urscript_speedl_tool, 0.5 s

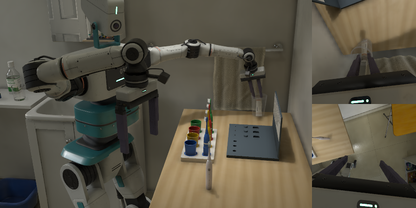R -63 472 977, 0 100 0, -58 0 -82, 128. L 538 701 1959, 29 94 19, -93 23 30, 28. Base. Camera 816, -1 35 94, 100 4 0

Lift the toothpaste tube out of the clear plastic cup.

speedl(in_tool([0.000, 0.000, 0.000, 0.00, 0.00, 0.00]), a=5) # right
rq_move(0) # right
speedl(in_tool([0.000, 0.000, 0.026, 0.00, 0.00, 0.00]), a=5) # left
rq_move(200) # left
set_base([0.000, 0.000, 0.000])
